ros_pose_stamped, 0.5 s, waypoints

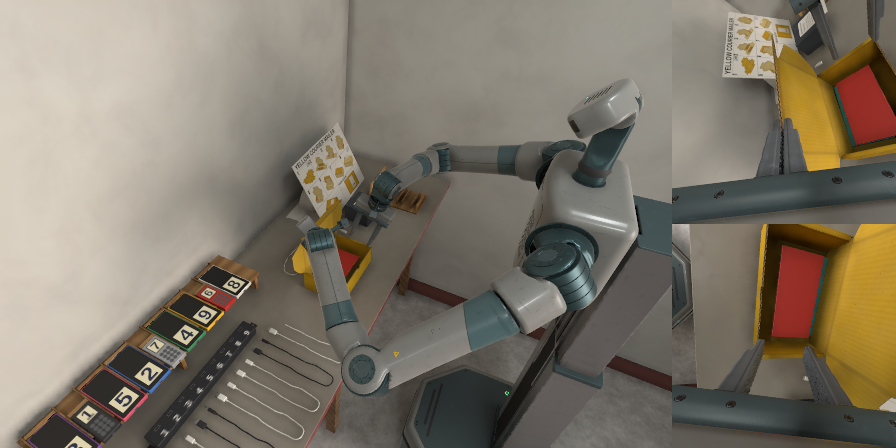R 606 -87 140, 28 -1 -96, 96 -6 28, 60. L 722 62 242, 47 -69 -55, -74 4 -68, 2. Base. Camera 253 928 1096, 31 -70 -64, -91 -42 2
right_pose: {position: {x: 0.6061, y: -0.0870, z: 0.1400}, orientation: {x: 0.721, y: 0.678, z: 0.097, w: 0.101}}
right_gripper: {position: 0.0599}
left_pose: {position: {x: 0.7221, y: 0.0624, z: 0.2424}, orientation: {x: 0.506, y: -0.719, z: 0.476, w: 0.008}}
left_gripper: {position: 0.0020}
base: {forward: 0.0000, left: 0.0000, turn_left: 0.000}

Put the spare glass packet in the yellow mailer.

right_pose: {position: {x: 0.6088, y: -0.2253, z: 0.1465}, orientation: {x: 0.727, y: 0.685, z: 0.041, w: 0.043}}
left_pose: {position: {x: 0.7133, y: 0.0617, z: 0.2228}, orientation: {x: 0.401, y: -0.703, z: 0.573, w: -0.126}}
left_gripper: {position: 0.0000}
base: {forward: -0.0001, left: 0.0000, turn_left: 0.000}
